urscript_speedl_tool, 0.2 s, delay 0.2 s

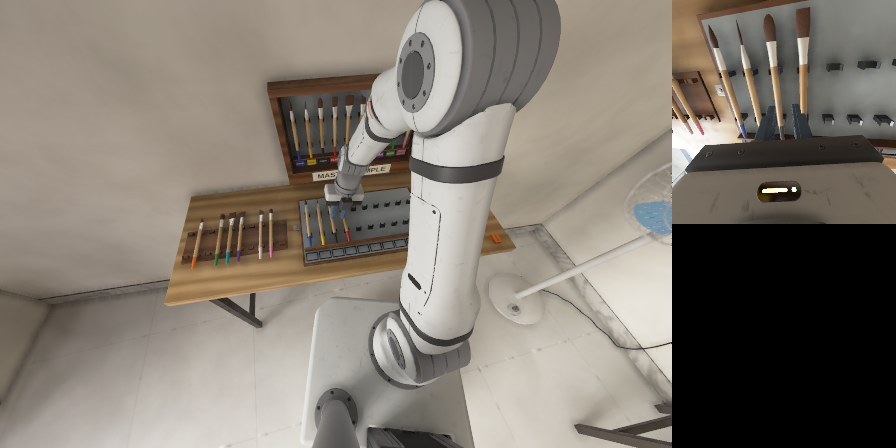R 5 597 437, -18 98 -3, 97 18 16, 22. Base. Camera 655, 0 83 56, 100 0 0

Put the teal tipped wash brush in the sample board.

speedl(in_tool([-0.006, -0.238, 0.034, -0.12, 0.03, 0.00]), a=5)
rq_move(203)
set_base([0.000, 0.000, 0.00])
